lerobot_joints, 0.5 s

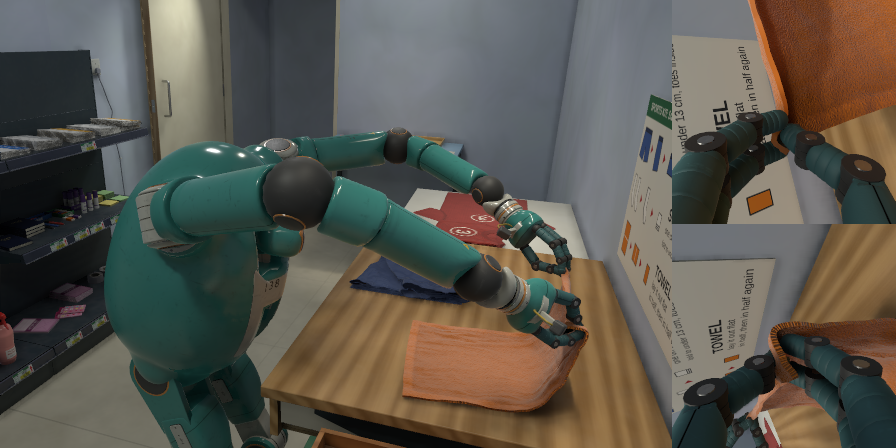R joints 120 54 -124 81 54 2 -112, 722 -114 1027, 70 51 -50, -41 -29 -87, 0, tips 0 -5 146, 12 5 147, -12 5 146. L joints 98 62 -87 81 89 -18 12, 722 137 1030, 70 -51 -50, -40 29 -87, 0, tips 0 6 146, 12 -5 147, -12 -3 145. Torso joints 459. Base. Camera 562 -996 1476, -26 91 -33, 96 29 3
{"right_j1.pos": 120.3, "right_j2.pos": 54.0, "right_j3.pos": -123.9, "right_j4.pos": 80.8, "right_j5.pos": 54.2, "right_j6.pos": 1.9, "right_j7.pos": -112.0, "right_grip.pos": 0, "right_thumb_x.pos": 0.0, "right_thumb_y.pos": -4.6, "right_thumb_z.pos": 145.8, "right_index_x.pos": 11.5, "right_index_y.pos": 5.3, "right_index_z.pos": 147.4, "right_middle_x.pos": -11.5, "right_middle_y.pos": 4.8, "right_middle_z.pos": 146.3, "left_j1.pos": 98.1, "left_j2.pos": 61.6, "left_j3.pos": -86.5, "left_j4.pos": 81.5, "left_j5.pos": 88.5, "left_j6.pos": -18.4, "left_j7.pos": 11.7, "left_grip.pos": 0, "left_thumb_x.pos": 0.0, "left_thumb_y.pos": 6.0, "left_thumb_z.pos": 146.4, "left_index_x.pos": 11.5, "left_index_y.pos": -5.4, "left_index_z.pos": 147.0, "left_middle_x.pos": -11.5, "left_middle_y.pos": -3.0, "left_middle_z.pos": 145.3, "t1.pos": 459.0, "forward.pos": 0.0, "left.pos": 0.0, "turn_left.pos": 0.0}

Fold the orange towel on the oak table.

{"right_j1.pos": 119.6, "right_j2.pos": 47.8, "right_j3.pos": -129.1, "right_j4.pos": 73.5, "right_j5.pos": 55.5, "right_j6.pos": 4.5, "right_j7.pos": -108.0, "right_grip.pos": 0, "right_thumb_x.pos": 0.0, "right_thumb_y.pos": 21.7, "right_thumb_z.pos": 129.1, "right_index_x.pos": 11.5, "right_index_y.pos": -16.7, "right_index_z.pos": 135.4, "right_middle_x.pos": -11.5, "right_middle_y.pos": -14.4, "right_middle_z.pos": 135.9, "left_j1.pos": 96.9, "left_j2.pos": 57.1, "left_j3.pos": -86.7, "left_j4.pos": 75.1, "left_j5.pos": 89.1, "left_j6.pos": -19.4, "left_j7.pos": 10.6, "left_grip.pos": 0, "left_thumb_x.pos": 0.0, "left_thumb_y.pos": -21.5, "left_thumb_z.pos": 128.9, "left_index_x.pos": 11.5, "left_index_y.pos": 16.2, "left_index_z.pos": 135.3, "left_middle_x.pos": -11.5, "left_middle_y.pos": 12.8, "left_middle_z.pos": 136.5, "t1.pos": 459.0, "forward.pos": -0.2, "left.pos": 0.0, "turn_left.pos": 0.0}
